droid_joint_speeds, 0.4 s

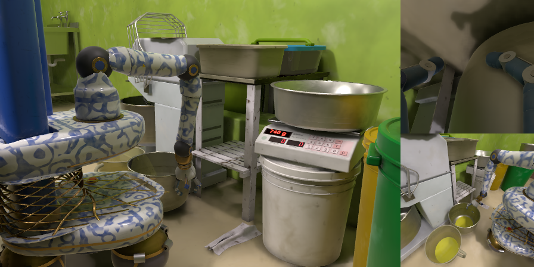R joints 9 88 8 98 -32 -25 -92, 490 74 127, 33 31 -89, -43 89 15, 63, tips 0 -41 147, 37 12 147, -33 20 147. Torso joints 136. Camera -414 -1027 769, 64 72 -26, 75 -66 1

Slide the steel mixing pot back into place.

[0.00, -0.07, 0.07, -0.11, -0.25, 0.43, 0.01, 0.45, 0.000, 0.000, 0.000, -0.003, 0.014, -0.004, -0.003, 0.000, -0.001, 0.000]
